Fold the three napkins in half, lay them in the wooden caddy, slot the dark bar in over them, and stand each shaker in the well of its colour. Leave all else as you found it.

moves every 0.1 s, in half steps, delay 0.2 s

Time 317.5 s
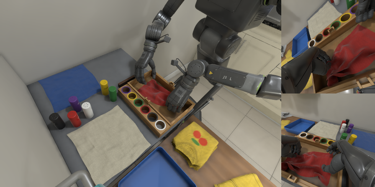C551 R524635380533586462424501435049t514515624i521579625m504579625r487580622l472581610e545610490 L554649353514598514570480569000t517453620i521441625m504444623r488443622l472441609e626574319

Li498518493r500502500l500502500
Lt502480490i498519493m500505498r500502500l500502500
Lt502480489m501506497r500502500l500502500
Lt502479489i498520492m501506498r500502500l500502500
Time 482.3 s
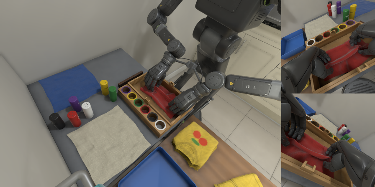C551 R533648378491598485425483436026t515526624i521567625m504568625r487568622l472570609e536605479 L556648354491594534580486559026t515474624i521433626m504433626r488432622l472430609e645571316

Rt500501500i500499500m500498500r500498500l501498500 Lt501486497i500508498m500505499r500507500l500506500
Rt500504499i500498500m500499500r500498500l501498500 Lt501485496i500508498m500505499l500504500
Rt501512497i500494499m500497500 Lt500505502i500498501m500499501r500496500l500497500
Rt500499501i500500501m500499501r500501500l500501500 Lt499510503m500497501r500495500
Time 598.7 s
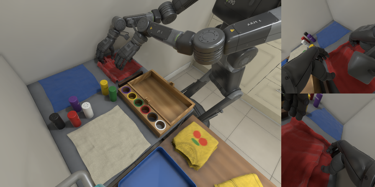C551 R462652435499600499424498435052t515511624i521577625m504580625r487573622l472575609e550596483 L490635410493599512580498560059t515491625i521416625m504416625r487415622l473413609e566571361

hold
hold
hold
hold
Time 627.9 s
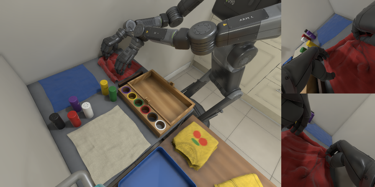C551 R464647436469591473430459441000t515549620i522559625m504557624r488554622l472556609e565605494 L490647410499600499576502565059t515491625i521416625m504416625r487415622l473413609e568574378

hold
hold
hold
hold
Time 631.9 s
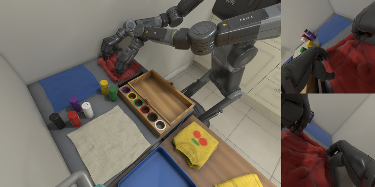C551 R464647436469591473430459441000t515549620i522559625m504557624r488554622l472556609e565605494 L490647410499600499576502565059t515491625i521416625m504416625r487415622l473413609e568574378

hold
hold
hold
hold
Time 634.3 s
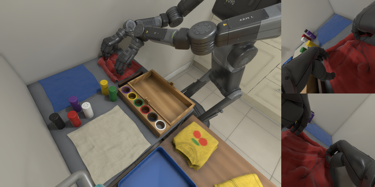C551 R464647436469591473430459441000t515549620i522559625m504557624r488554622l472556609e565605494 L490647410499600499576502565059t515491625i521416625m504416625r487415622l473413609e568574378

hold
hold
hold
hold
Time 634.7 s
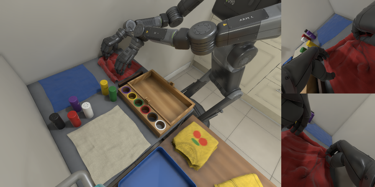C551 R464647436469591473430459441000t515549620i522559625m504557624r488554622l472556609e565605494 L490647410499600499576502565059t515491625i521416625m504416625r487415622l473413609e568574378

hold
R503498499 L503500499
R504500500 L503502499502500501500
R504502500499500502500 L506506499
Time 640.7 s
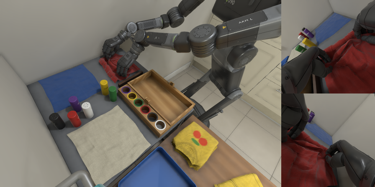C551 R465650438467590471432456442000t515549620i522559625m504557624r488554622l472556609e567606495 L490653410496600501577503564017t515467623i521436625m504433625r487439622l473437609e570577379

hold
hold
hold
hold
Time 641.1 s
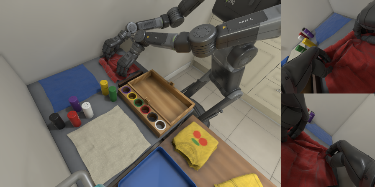C551 R465650438467590471432456442000t515549620i522559625m504557624r488554622l472556609e567606495 L490653410496600501577503564018t515467623i521436625m504433625r487439622l473437609e570577379

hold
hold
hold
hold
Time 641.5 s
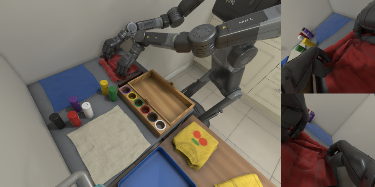C551 R465650438467590471432456442000t515549620i522559625m504557624r488554622l472556609e567606495 L490653410496600501577503564018t515467623i521436625m504433625r487439622l473437609e570577379

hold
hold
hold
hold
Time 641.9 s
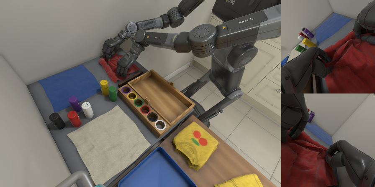C551 R465650438467590471432456442000t515549620i522559625m504557624r488554622l472556609e567606495 L490653410496600501577503564018t515467623i521436625m504433625r487439622l473437609e570577379

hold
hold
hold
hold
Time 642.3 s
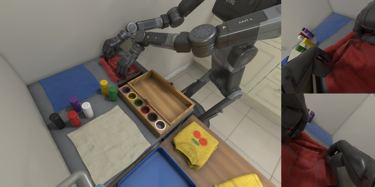C551 R465650438467590471432456442000t515549620i522559625m504557624r488554622l472556609e567606495 L490653410496600501577503564018t515467623i521436625m504433625r487439622l473437609e570577379

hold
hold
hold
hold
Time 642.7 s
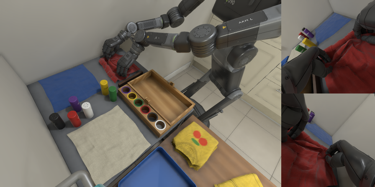C551 R465650438467590471432456442000t515549620i522559625m504557624r488554622l472556609e567606495 L490653410496600501577503564018t515467623i521436625m504433625r487439622l473437609e570577379

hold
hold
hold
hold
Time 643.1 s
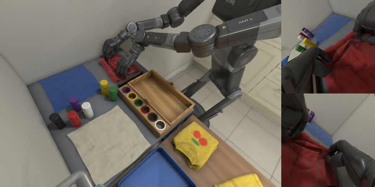C551 R465650438467590471432456442000t515549620i522559625m504557624r488554622l472556609e567606495 L490653410496600501577503564018t515467623i521436625m504433625r487439622l473437609e570577379

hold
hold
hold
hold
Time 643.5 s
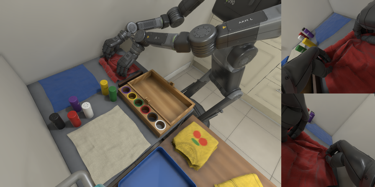C551 R465650438467590471432456442000t515549620i522559625m504557624r488554622l472556609e567606495 L490653410496600501577503564018t515467623i521436625m504433625r487439622l473437609e570577379

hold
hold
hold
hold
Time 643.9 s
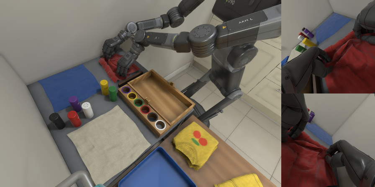C551 R465650438467590471432456442000t515549620i522559625m504557624r488554622l472556609e567606495 L490653410496600501577503564018t515467623i521436625m504433625r487439622l473437609e570577379

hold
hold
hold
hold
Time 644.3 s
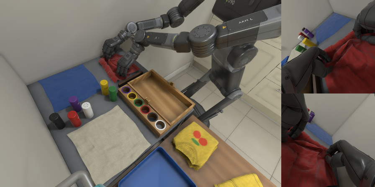C551 R465650438467590471432456442000t515549620i522559625m504557624r488554622l472556609e567606495 L490653410496600501577503564018t515467623i521436625m504433625r487439622l473437609e570577379

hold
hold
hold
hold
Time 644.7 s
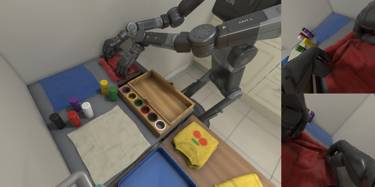C551 R465650438467590471432456442000t515549620i522559625m504557624r488554622l472556609e567606495 L490653410496600501577503564018t515467623i521436625m504433625r487439622l473437609e570577379

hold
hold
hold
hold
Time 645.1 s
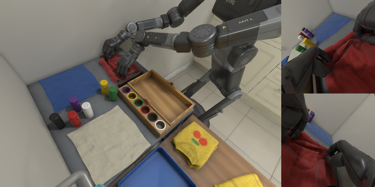C551 R465650438467590471432456442000t515549620i522559625m504557624r488554622l472556609e567606495 L490653410496600501577503564018t515467623i521436625m504433625r487439622l473437609e570577379

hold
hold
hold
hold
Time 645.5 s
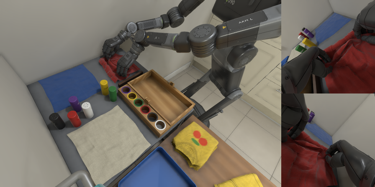C551 R465650438467590471432456442000t515549620i522559625m504557624r488554622l472556609e567606495 L490653410496600501577503564018t515467623i521436625m504433625r487439622l473437609e570577379

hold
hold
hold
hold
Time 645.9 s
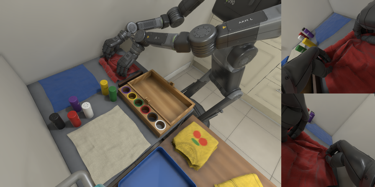C551 R465650438467590471432456442000t515549620i522559625m504557624r488554622l472556609e567606495 L490653410496600501577503564018t515467623i521436625m504433625r487439622l473437609e570577379

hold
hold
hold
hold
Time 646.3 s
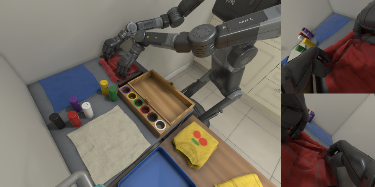C551 R465650438467590471432456442000t515549620i522559625m504557624r488554622l472556609e567606495 L490653410496600501577503564018t515467623i521436625m504433625r487439622l473437609e570577379

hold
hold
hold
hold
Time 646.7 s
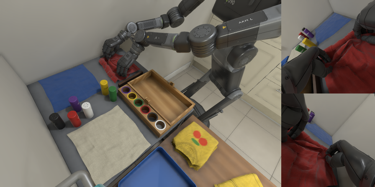C551 R465650438467590471432456442000t515549620i522559625m504557624r488554622l472556609e567606495 L490653410496600501577503564018t515467623i521436625m504433625r487439622l473437609e570577379

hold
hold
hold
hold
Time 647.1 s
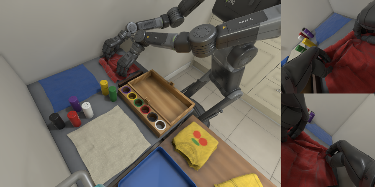C551 R465650438467590471432456442000t515549620i522559625m504557624r488554622l472556609e567606495 L490653410496600501577503564018t515467623i521436625m504433625r487439622l473437609e570577379

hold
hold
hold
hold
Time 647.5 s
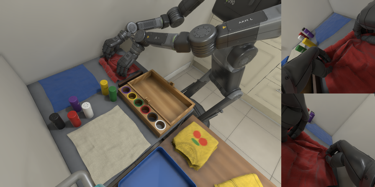C551 R465650438467590471432456442000t515549620i522559625m504557624r488554622l472556609e567606495 L490653410496600501577503564018t515467623i521436625m504433625r487439622l473437609e570577379

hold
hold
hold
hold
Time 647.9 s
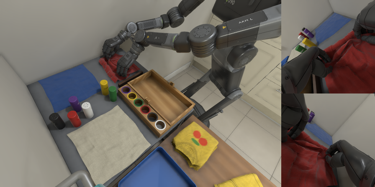C551 R465650438467590471432456442000t515549620i522559625m504557624r488554622l472556609e567606495 L490653410496600501577503564018t515467623i521436625m504433625r487439622l473437609e570577379

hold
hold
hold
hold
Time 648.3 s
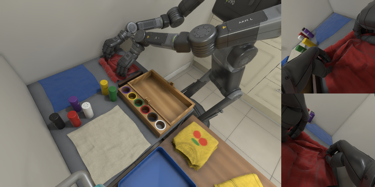C551 R465650438467590471432456442000t515549620i522559625m504557624r488554622l472556609e567606495 L490653410496600501577503564018t515467623i521436625m504433625r487439622l473437609e570577379

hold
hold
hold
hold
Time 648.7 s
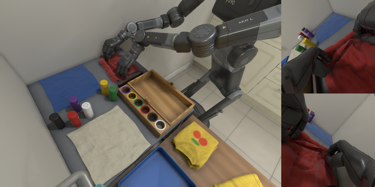C551 R465650438467590471432456442000t515549620i522559625m504557624r488554622l472556609e567606495 L490653410496600501577503564018t515467623i521436625m504433625r487439622l473437609e570577379

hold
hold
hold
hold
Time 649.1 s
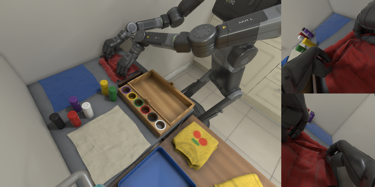C551 R465650438467590471432456442000t515549620i522559625m504557624r488554622l472556609e567606495 L490653410496600501577503564018t515467623i521436625m504433625r487439622l473437609e570577379

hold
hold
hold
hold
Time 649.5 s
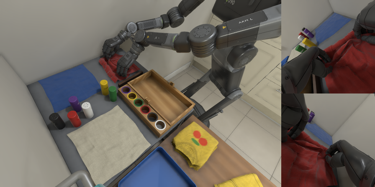C551 R465650438467590471432456442000t515549620i522559625m504557624r488554622l472556609e567606495 L490653410496600501577503564018t515467623i521436625m504433625r487439622l473437609e570577379

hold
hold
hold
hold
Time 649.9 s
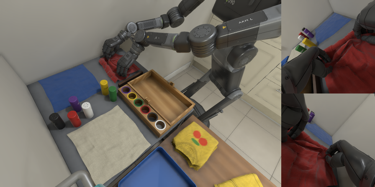C551 R465650438467590471432456442000t515549620i522559625m504557624r488554622l472556609e567606495 L490653410496600501577503564018t515467623i521436625m504433625r487439622l473437609e570577379

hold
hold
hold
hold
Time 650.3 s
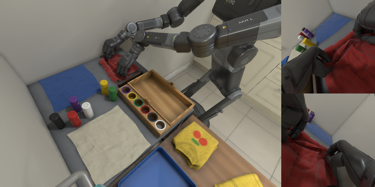C551 R465650438467590471432456442000t515549620i522559625m504557624r488554622l472556609e567606495 L490653410496600501577503564018t515467623i521436625m504433625r487439622l473437609e570577379

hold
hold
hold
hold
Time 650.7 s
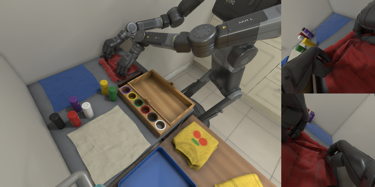C551 R465650438467590471432456442000t515549620i522559625m504557624r488554622l472556609e567606495 L490653410496600501577503564018t515467623i521436625m504433625r487439622l473437609e570577379

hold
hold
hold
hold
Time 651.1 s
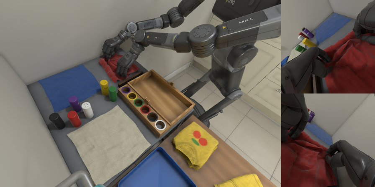C551 R465650438467590471432456442000t515549620i522559625m504557624r488554622l472556609e567606495 L490653410496600501577503564018t515467623i521436625m504433625r487439622l473437609e570577379

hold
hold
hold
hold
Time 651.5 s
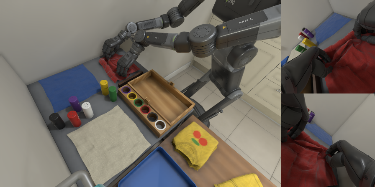C551 R465650438467590471432456442000t515549620i522559625m504557624r488554622l472556609e567606495 L490653410496600501577503564018t515467623i521436625m504433625r487439622l473437609e570577379

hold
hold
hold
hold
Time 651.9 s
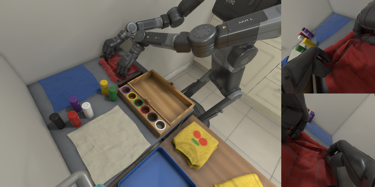C551 R465650438467590471432456442000t515549620i522559625m504557624r488554622l472556609e567606495 L490653410496600501577503564018t515467623i521436625m504433625r487439622l473437609e570577379

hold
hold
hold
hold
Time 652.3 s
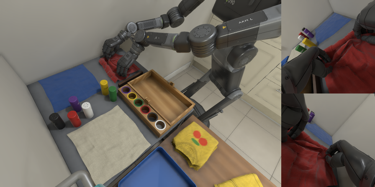C551 R465650438467590471432456442000t515549620i522559625m504557624r488554622l472556609e567606495 L490653410496600501577503564018t515467623i521436625m504433625r487439622l473437609e570577379

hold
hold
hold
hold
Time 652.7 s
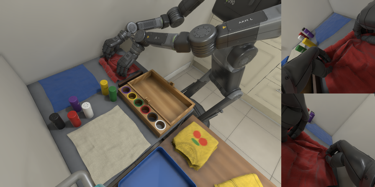C551 R465650438467590471432456442000t515549620i522559625m504557624r488554622l472556609e567606495 L490653410496600501577503564018t515467623i521436625m504433625r487439622l473437609e570577379

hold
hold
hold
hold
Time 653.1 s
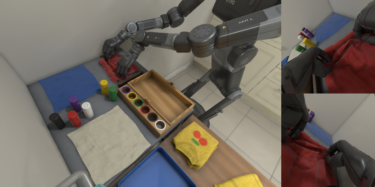C551 R465650438467590471432456442000t515549620i522559625m504557624r488554622l472556609e567606495 L490653410496600501577503564018t515467623i521436625m504433625r487439622l473437609e570577379

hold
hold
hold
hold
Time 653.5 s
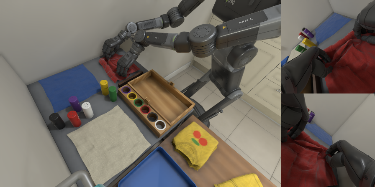C551 R465650438467590471432456442000t515549620i522559625m504557624r488554622l472556609e567606495 L490653410496600501577503564018t515467623i521436625m504433625r487439622l473437609e570577379

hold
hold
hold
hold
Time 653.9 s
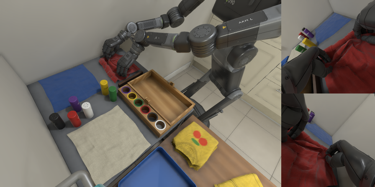C551 R465650438467590471432456442000t515549620i522559625m504557624r488554622l472556609e567606495 L490653410496600501577503564018t515467623i521436625m504433625r487439622l473437609e570577379

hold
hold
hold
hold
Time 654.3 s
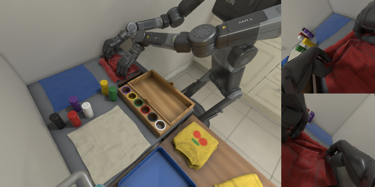C551 R465650438467590471432456442000t515549620i522559625m504557624r488554622l472556609e567606495 L490653410496600501577503564018t515467623i521436625m504433625r487439622l473437609e570577379

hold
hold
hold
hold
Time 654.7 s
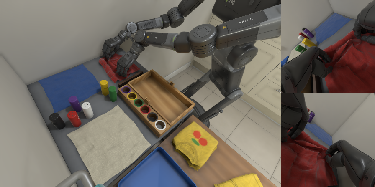C551 R465650438467590471432456442000t515549620i522559625m504557624r488554622l472556609e567606495 L490653410496600501577503564018t515467623i521436625m504433625r487439622l473437609e570577379

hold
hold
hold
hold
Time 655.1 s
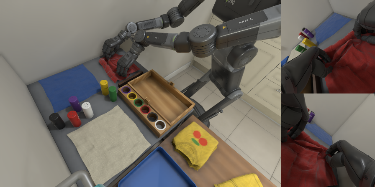C551 R465650438467590471432456442000t515549620i522559625m504557624r488554622l472556609e567606495 L490653410496600501577503564018t515467623i521436625m504433625r487439622l473437609e570577379

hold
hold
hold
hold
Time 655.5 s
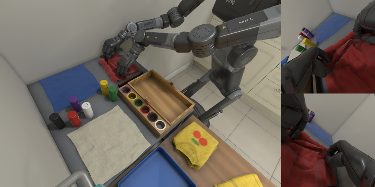C551 R465650438467590471432456442000t515549620i522559625m504557624r488554622l472556609e567606495 L490653410496600501577503564018t515467623i521436625m504433625r487439622l473437609e570577379

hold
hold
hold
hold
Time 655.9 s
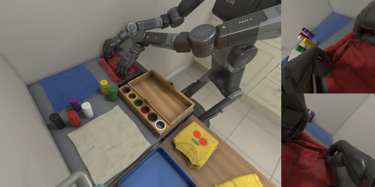C551 R465650438467590471432456442000t515549620i522559625m504557624r488554622l472556609e567606495 L490653410496600501577503564018t515467623i521436625m504433625r487439622l473437609e570577379

Li500499500m500501500
L506502502t500506501i500498500m500500501r500497500l499497500
Lt500512502i500492501m500494501r500491500l500490500
Lt500513501i500490500m500493500r500488500l500489500
